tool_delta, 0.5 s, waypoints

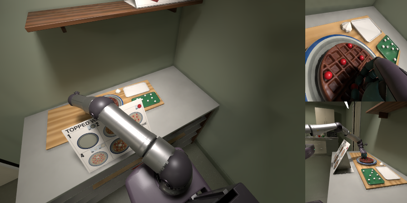R -383 768 573, 0 100 0, 75 0 67, 3, tips 18 33 106, 18 58 108, 7 44 68, -10 41 61, -22 40 55. Base. Camera 808, 0 76 65, 100 0 0

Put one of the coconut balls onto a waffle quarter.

R499499499500500499506t500497500i499506500m500500504r500500502l500499502 B500500500
